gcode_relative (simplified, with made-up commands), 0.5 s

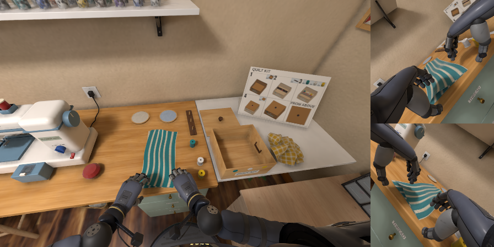R 334 -2 43, 38 18 -91, 83 37 42, 55, tips 15 12 125, 21 82 126, 4 82 125, -12 82 122, -28 85 109. L 335 134 44, 39 -17 -91, -83 37 -42, 56, tips 15 -12 125, 21 -82 125, 4 -82 125, -12 -82 122, -28 -85 109. Base. Head -8 48. Camera 127 -11 657, 66 -9 -74, -14 -99 0

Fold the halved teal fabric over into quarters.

T1 G91 G1 X-1.0 Y5.9 Z-6.0 A0.0 B-0.1 C-0.3 S55.5
T1 M100 (index) 0.0 -1.2 0.0
T2 G91 G1 X2.0 Y6.5 Z-7.1 A0.0 B0.0 C0.0 S61.7
T2 M100 (thumb) -0.1 3.2 0.0
T2 M100 (index) 0.1 -4.1 0.0
T2 M100 (middle) 0.0 -3.1 0.0
T2 M100 (ring) 0.0 -3.3 0.0
T2 M100 (little) -0.8 -3.4 0.0
